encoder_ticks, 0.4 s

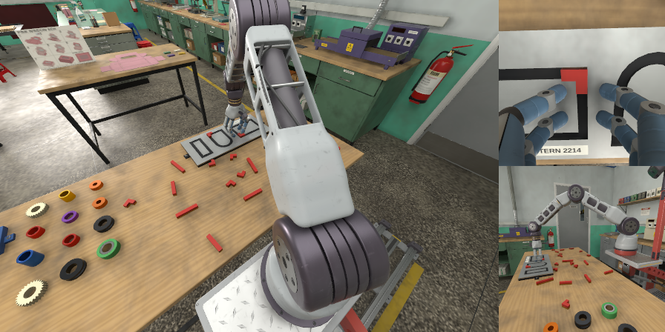R joints 21 54 77 0 49 -112, 910 -241 33, 0 0 -100, -2 100 0, 37, tips 19 -25 146, 18 28 147, -18 25 146, -18 -26 147. Torso joints 423. Base. Head -36 47. Camera 270 143 574, 55 -40 -74, -59 -81 0
2286,2664,2919,2052,2610,771,37,19,-25,146,18,28,147,-18,25,146,-18,-26,147,423,0,0,2048,1638,2586

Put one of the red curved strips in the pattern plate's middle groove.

2290,2639,2922,2051,2630,777,35,18,-25,146,18,26,147,-18,25,146,-18,-25,147,424,0,0,2048,1639,2587
